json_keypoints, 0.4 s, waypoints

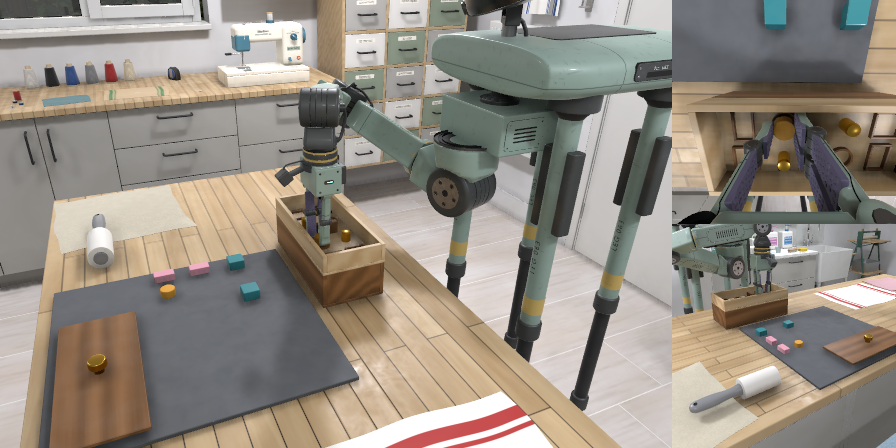R 543 -8 110, 0 0 -100, 0 -100 0, 26. Base. Camera 871 841 585, -35 -82 -45, -92 39 0
{"arm": {"points": [542.8, -7.6, 229.8, 543.0, 14.9, 109.8, 543.2, -30.8, 109.9]}, "base": [0.0, 0.0, 0.000]}

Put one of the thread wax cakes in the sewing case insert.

{"arm": {"points": [542.7, -7.9, 223.4, 543.0, 11.6, 103.4, 543.2, -27.7, 103.5]}, "base": [-0.2, 0.1, 0.000]}
